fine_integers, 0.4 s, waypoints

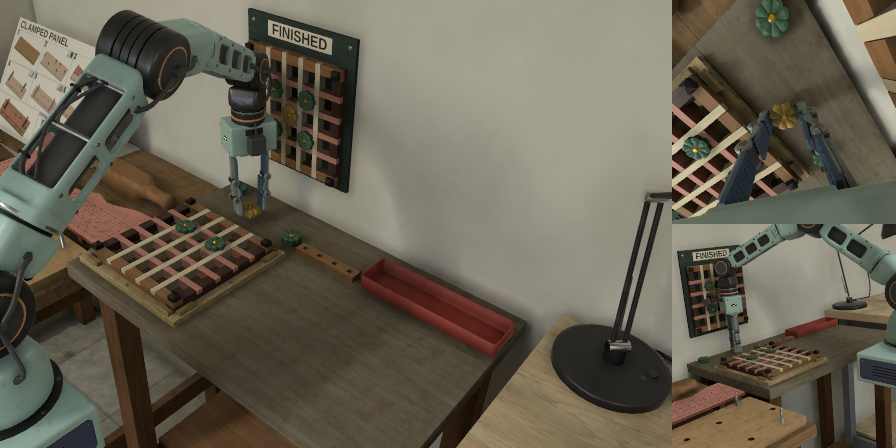R 629 163 49, 0 -1 -100, 92 -39 0, 38. Base. Camera -151 -636 725, 67 50 -55, 62 -78 5
62878,16262,4894,26162,17288,-35,3752,0,0,0

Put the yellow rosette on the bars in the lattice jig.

56648,16258,8209,26167,17290,-31,2971,16,22,0
